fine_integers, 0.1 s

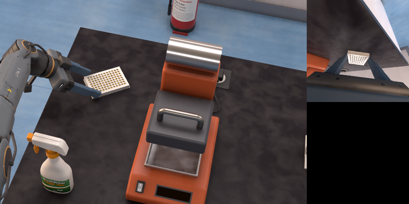R 664 669 27, 70 -11 -70, 15 99 0, 84. Camera 210 -262 1253, 37 49 -79, 84 -54 6
66358,66876,2660,1778,23455,-749,8391

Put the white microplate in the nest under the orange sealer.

66335,66764,4335,2136,23431,-901,7700
